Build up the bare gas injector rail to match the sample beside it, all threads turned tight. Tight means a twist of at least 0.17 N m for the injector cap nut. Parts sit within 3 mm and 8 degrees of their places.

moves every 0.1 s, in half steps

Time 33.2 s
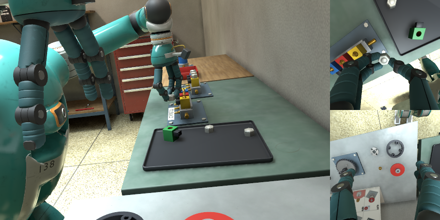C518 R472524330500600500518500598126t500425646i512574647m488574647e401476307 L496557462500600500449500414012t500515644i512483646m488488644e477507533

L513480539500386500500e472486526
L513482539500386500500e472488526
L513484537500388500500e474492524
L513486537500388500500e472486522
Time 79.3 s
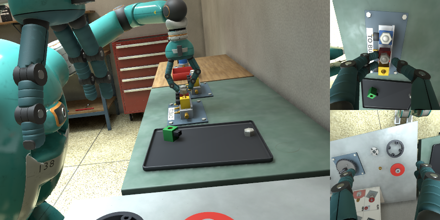C518 R472524330500600500518500598126t500425646i512574647m488574647e401476307 L508559487500600500600500507028t500523645i512478647m488478647e461501545

L500500500500382500500
L500498500500382500500
L498500500500382500500
L498500500500380500500
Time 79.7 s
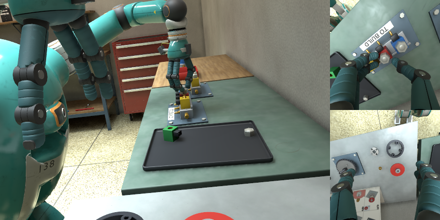C518 R472524330500600500518500598126t500425646i512574647m488574647e401476307 L508559487500600500559500581028t500523645i512478647m488478647e461500545

L500504500500380500500
L500508500500388500500e498496500
L500506500500430500500
L500502500500474498500
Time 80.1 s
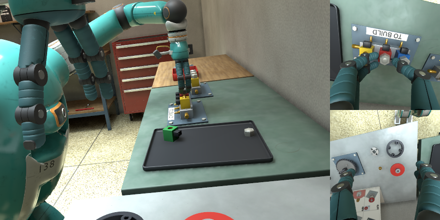C518 R472524330500600500518500598126t500425646i512574647m488574647e401476307 L508560487500600500489500599028t500523645i512478647m488478647e460499545

hold
L500500500500500500500
L500500500t500496500i500504500m500505500
L500504500t500495500i500505500m500506500
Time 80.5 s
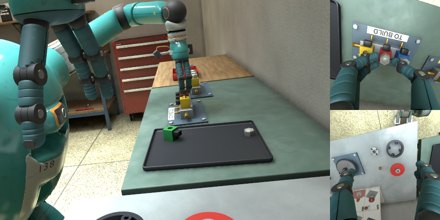C518 R472524330500600500518500598126t500425646i512574647m488574647e401476307 L508560487500600500487500599024t500521645i512480647m488480647e460500545

L500508500t500495500i500505500m500506500
L500506500500502500500t500495500i500505500m500505500
L500502500500506500500t500495498i500504498m500504498
L500502500500510500500t500486494i500510496m500511495
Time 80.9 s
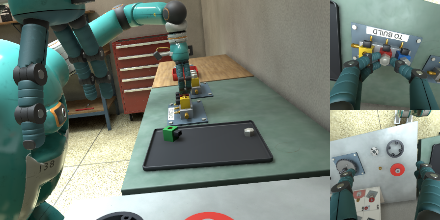C518 R472524330500600500518500598126t500425646i512574647m488574647e401476307 L508561487500600500490500600017t500518645i512484646m488484647e460500545

L500502502500518500500t500478489i500516493m500517492
L500500500500538500500
L500500500500560500500t500478489i500516493m500517493
L500498500500584500500t500478489i500517493m500518493
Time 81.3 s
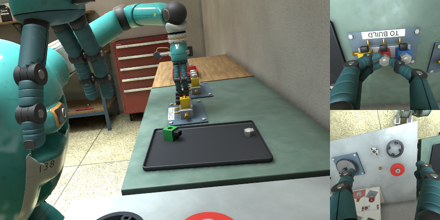C518 R472524330500600500518500598126t500425646i512574647m488574647e401476307 L508561487500600500524500597014t500516644i512485646m488485646e460500545

L500498500500600500500
L500498498500610500500e502498498
L500498500500612500500
L500500500500612500500
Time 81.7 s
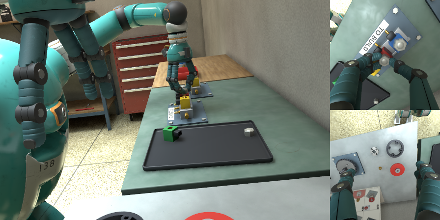C518 R472524330500600500518500598126t500425646i512574647m488574647e401476307 L508561487500600499586500551013t500516644i512485646m488486646e461501545

L500500500502614500500
L500498500502612500500
L500498500500612500500e498496500
L498500500500614500500
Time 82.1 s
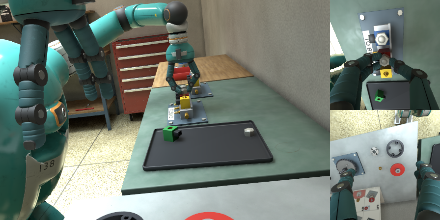C518 R472524330500600500518500598126t500425646i512574647m488574647e401476307 L508561487500600500596500471013t500516644i512485646m488486646e461501545

L498500500500614498500
L500500502500612500500
L500498502500612500500
L500498502500612500500
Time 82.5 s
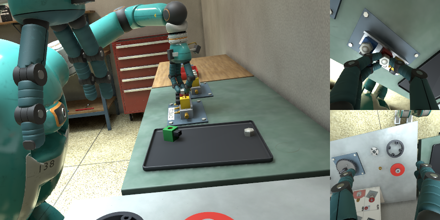C518 R472524330500600500518500598126t500425646i512574647m488574647e401476307 L508561487500600500543500410013t500516644i512486645m488486646e461502545

L500500502500612500500e498496500
L500500502500612500500
L500498502500612500500
L500498502500612500500
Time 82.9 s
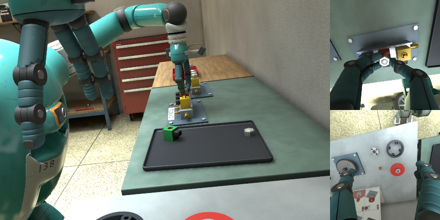C518 R472524330500600500518500598126t500425646i512574647m488574647e401476307 L508561487500600500463500407013t500516644i512486645m488486646e461502545

L500500502500612500500
L500498502500612500500
L500498502500612500500e496496502
L500500502500614500500
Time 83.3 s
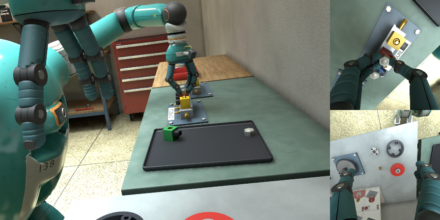C518 R472524330500600500518500598126t500425646i512574647m488574647e401476307 L508561487500600500407500464013t500516644i512486645m488486646e461502546

L500500502500612500500
L502498502500612500500
L502498502500604500500
L500498502500568500500
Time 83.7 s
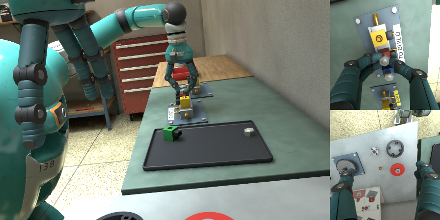C518 R472524330500600500518500598126t500425646i512574647m488574647e401476307 L508561487500600500408500539013t500516644i512485646m488486646e461503546

hold
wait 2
Lt500488495i500509497m500509497
L500496500t500501500i500501500m500501500
L500492500500494500500t500502500i500499500m500499500
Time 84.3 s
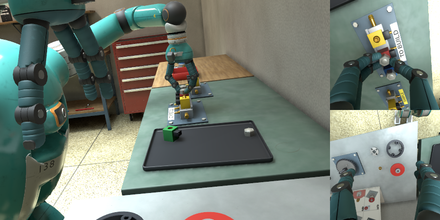C518 R472524330500600500518500598126t500425646i512574647m488574647e401476307 L508561487500600500410500543016t500518645i512484646m488484647e461503546

L500488500500480500500t500502500i500498500m500498500
L500488500500442500500t500503499i500497499m500497499
L500492500500404500500e498490498
L500496498500386500500t500502500i500497500m500496500
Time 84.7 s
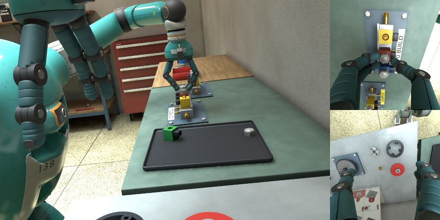C518 R472524330500600500518500598126t500425646i512574647m488574647e401476307 L508559487500600500400500494022t500521644i512481646m488482646e461502546

L500498498498382500500t500502501
L500500500498382500500i500498501m500497501
L500500500500382500500i500498501
L500502500500380500500e500494498
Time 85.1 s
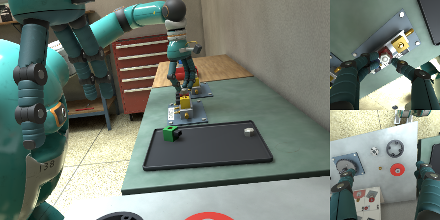C518 R472524330500600500518500598126t500425646i512574647m488574647e401476307 L508559487500600500440500420027t500522645i512479647m488479647e461502546

L502502498500380500500t500501500
L502500498500380500500
L500500500500382500500
L500498500500382500500
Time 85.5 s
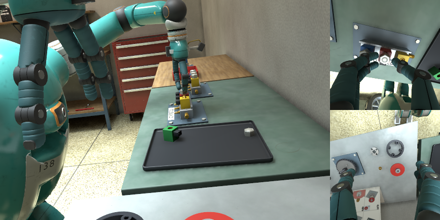C518 R472524330500600500518500598126t500425646i512574647m488574647e401476307 L508559487500600500523500403028t500523645i512478647m488478647e461501545

L500500500500382500500e498492498
L502500500500382500500
L502500500500380500500
L500500502500380500500
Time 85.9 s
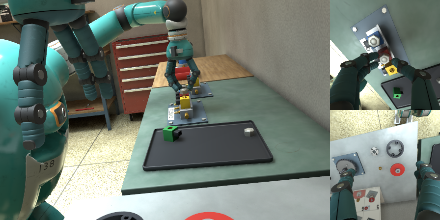C518 R472524330500600500518500598126t500425646i512574647m488574647e401476307 L508559487500600500590500455028t500523645i512478647m488478647e461501545

L500500502500382500500
L500500502500382500500
L500500500500380500500e498492498
L500500500500380500500
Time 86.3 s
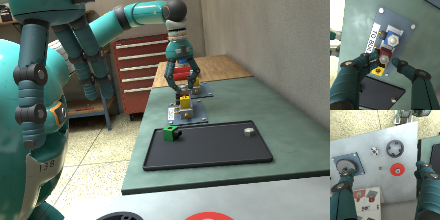C518 R472524330500600500518500598126t500425646i512574647m488574647e401476307 L508559487500600500592500540028t500523645i512478647m488478647e461500545

L498500500500382500500
L498500500500382500500
L500500500500382500500
L500504500500380500500e498494500
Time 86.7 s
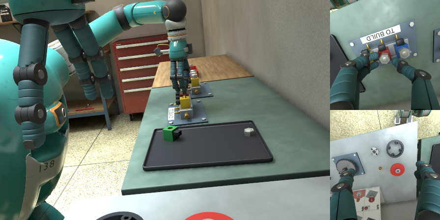C518 R472524330500600500518500598126t500425646i512574647m488574647e401476307 L508559487500600500528500596028t500523645i512478647m488478647e460500545

L500508500500388500500
L500506500500430500500
L500504500500474500500
L500500500
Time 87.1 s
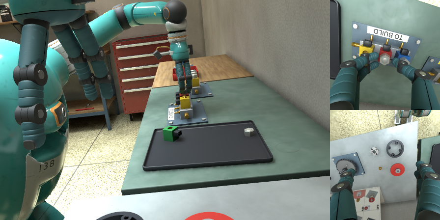C518 R472524330500600500518500598126t500425646i512574647m488574647e401476307 L508560487500600500486500599028t500523645i512478647m488478647e460499545

hold
Lt500497501i500505500m500505500
L500504500t500496501m500506500
L500508500t500496501i500506500m500506500
L500506500500502500500t500494500i500505500m500505500
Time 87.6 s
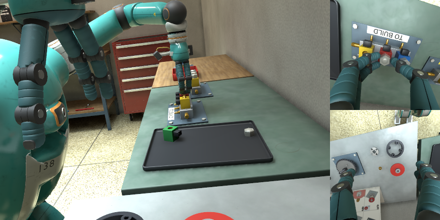C518 R472524330500600500518500598126t500425646i512574647m488574647e401476307 L508561487500600500486500599020t500520646i512483647m488483647e460500545

L500502500500504500500t500497499i500502499m500503499
L500502502500510500500t500489495i500508496m500508496
L500502502500520500500t500482491i500514494m500514494
L500500500500538500500t500483492
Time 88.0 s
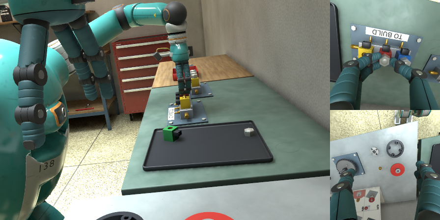C518 R472524330500600500518500598126t500425646i512574647m488574647e401476307 L508561487500600500494500600015t500517645i512485646m488485646e460500545

L500498500500560500500t500481491i500515494m500516493
L500498500500586500500t500479490i500517493m500517493
L500498500500604500500t500478489i500517493m500518492
L500498500500614500500e500496498
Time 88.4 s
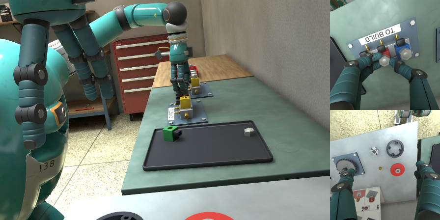C518 R472524330500600500518500598126t500425646i512574647m488574647e401476307 L508561487500600500550500586014t500516645i512486646m488486646e461501546

L500498500500618500500
L500498500502618500500
L500498500502616498500
L500498500500618500500
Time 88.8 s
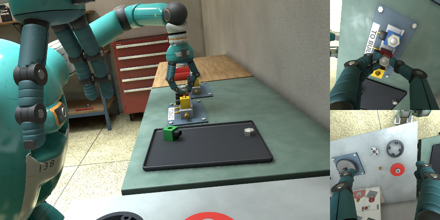C518 R472524330500600500518500598126t500425646i512574647m488574647e401476307 L508561487500600500598500518013t500516645i512486646m488486646e461501545

L500498500500618500500
L500498500500616500500e498496500
L498498500500616500500
L498498500500618500500
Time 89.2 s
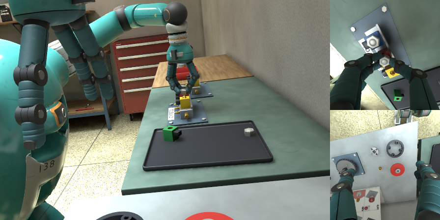C518 R472524330500600500518500598126t500425646i512574647m488574647e401476307 L508561487500600500578500437013t500516645i512486646m488486646e461501545

L500498502500618500500
L500498502500616500500
L498498502500616500500
L500498502500618500500e498496500
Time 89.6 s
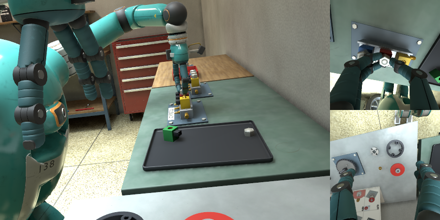C518 R472524330500600500518500598126t500425646i512574647m488574647e401476307 L508561487500600500503500400013t500516645i512486646m488486646e461502546

L500498502500616500500
L500498502500604500500
L500498502500592500500
L500498502500582500500
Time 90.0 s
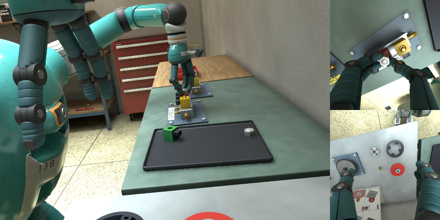C518 R472524330500600500518500598126t500425646i512574647m488574647e401476307 L508561487500600500433500426014t500517645i512487645m488485646e461502546

L500500502500572500500
L498498504500562500500i500513494m500519492
L498498504500550500500
L500500504500530500500
